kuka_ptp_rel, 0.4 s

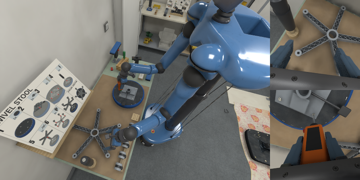R joints -30 19 93 1 -100 -2, 519 40 229, 18 11 -98, -54 84 0, 46. L joints 47 4 111 22 -81 148, 471 514 259, 63 13 -77, 21 -98 0, 94. Torso joints 749. Base. Camera 310 678 1129, 7 -57 -82, -97 -22 7

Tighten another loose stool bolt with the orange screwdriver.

R: PTP_REL {A1 -2.04, A2 -2.36, A3 7.69, A4 -0.35, A5 -5.15, A6 -0.03}
R: GRIP(36.4)
L: PTP_REL {A1 -0.11, A2 0.05, A3 -0.16, A4 -0.09, A5 0.11, A6 0.05}
